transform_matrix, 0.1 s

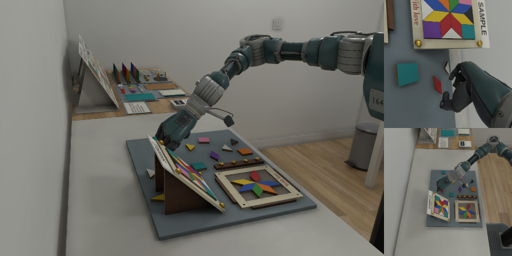R 607 -260 867, 32 -36 -88, 72 69 -1, 19, tips 16 23 107, 17 71 108, 7 43 74, -10 40 66, -22 41 58. Base. Camera 812 570 1287, -30 -88 -37, -95 31 2
matrix: -0.610 0.724 0.323 0.607 0.630 0.690 -0.356 -0.260 -0.480 -0.014 -0.877 0.867; gripper: 0.019; thumb: 0.016 0.023 0.107; index: 0.017 0.071 0.108; middle: 0.007 0.043 0.074; ring: -0.010 0.040 0.066; little: -0.022 0.041 0.058
base: 0.000 0.000 0.000

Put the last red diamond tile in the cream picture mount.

matrix: -0.653 0.742 0.152 0.607 0.719 0.670 -0.183 -0.259 -0.237 -0.010 -0.971 0.868; thumb: 0.017 0.023 0.107; ring: -0.010 0.040 0.065; little: -0.022 0.040 0.058
